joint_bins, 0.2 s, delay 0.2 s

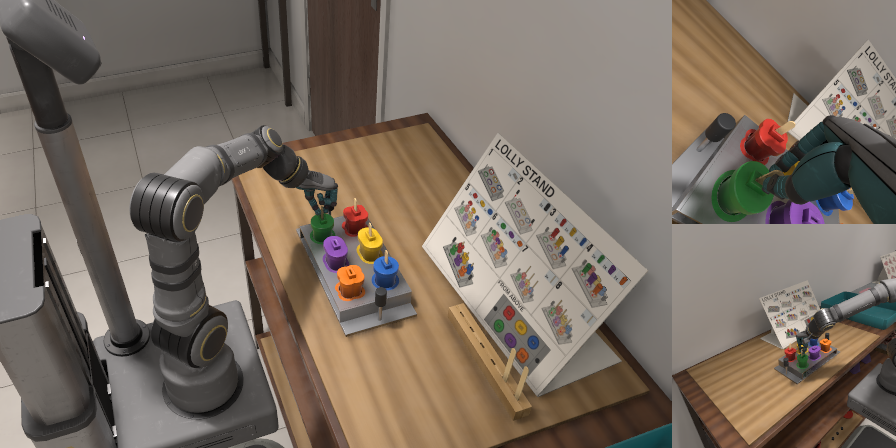R joints -37 -4 12 117 -42 52 81, 380 234 132, 4 -1 -100, 98 -17 4, 0, tips 13 30 105, 15 46 106, 6 37 56. Torso joints 424. Base. Camera 49 -765 1046, 25 70 -67, 94 -34 0

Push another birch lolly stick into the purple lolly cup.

128 128 128 128 128 128 128 39 128 128 128 127 127 127 128 128 128 128 128 128 128
